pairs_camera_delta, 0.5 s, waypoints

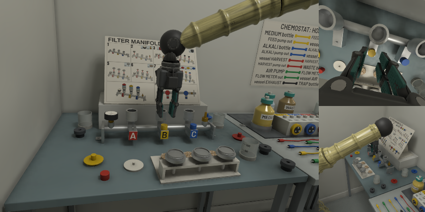R 24 17 728, -9 95 30, 97 2 23, 33. Camera 362, 8 -95 -29

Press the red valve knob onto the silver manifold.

position x=-46 y=-8 z=-71 rotation rx=-0.1 ry=+0.0 rz=-0.2 grip=+10
